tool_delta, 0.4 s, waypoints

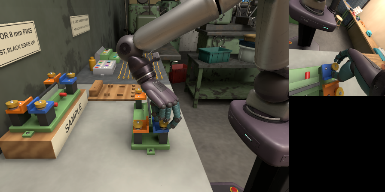R 63 309 458, 0 100 0, 83 0 -56, 32, tips 15 24 124, 24 70 125, 7 70 125, -10 40 66, -21 39 59. Base. Camera 408, 0 44 90, 100 -1 0

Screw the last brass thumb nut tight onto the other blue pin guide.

R500500500500500497495t500503500i500496500m500495500r500500500l500500500 B500500500
